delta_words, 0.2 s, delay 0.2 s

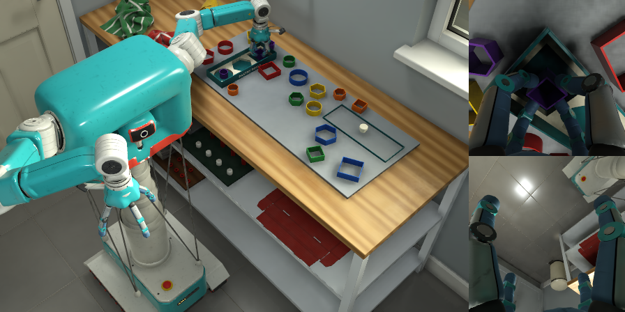R -270 1072 772, 0 100 0, 74 0 67, 126, tips 0 -73 123, 72 0 123, 0 72 123, -72 0 123. L 84 1416 1840, 1 100 0, 64 -1 -77, 30, tips 0 22 122, 22 0 122, 0 -21 122, -21 0 122. Base. Camera 1459, -1 75 67, 100 2 0

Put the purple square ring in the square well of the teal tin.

R right 0t500500500 L down 2 open 7t500503500i503500500m500497500r497500500 B500500500
